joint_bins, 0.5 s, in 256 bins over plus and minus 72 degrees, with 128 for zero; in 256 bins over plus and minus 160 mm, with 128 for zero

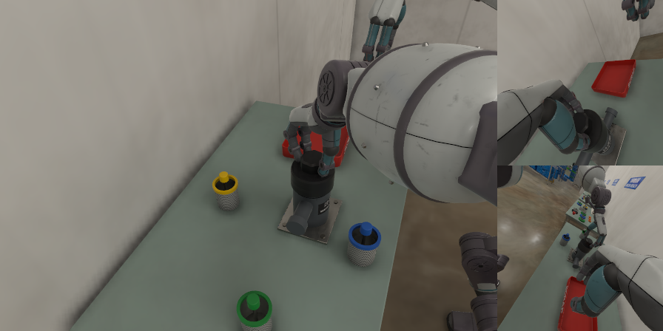R joints 122 76 -61 130 115 -73 -13, 517 -228 1044, 0 1 -100, 34 94 1, 40, tips 21 28 153, 30 88 155, 6 88 154. L joints 169 50 -130 124 97 -37 23, 645 105 962, -1 0 -100, -69 73 1, 45, tips 20 -23 153, 30 -89 155, 6 -88 154. Torso joints 290. Camera 593 670 1448, 25 -71 -66, -96 -25 -9

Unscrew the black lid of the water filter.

128 128 128 128 128 128 128 85 128 128 128 128 128 128 128 128 128 111 126 152 137 89 81 215 65 128 128 128 128 128 128 128 128 128 128
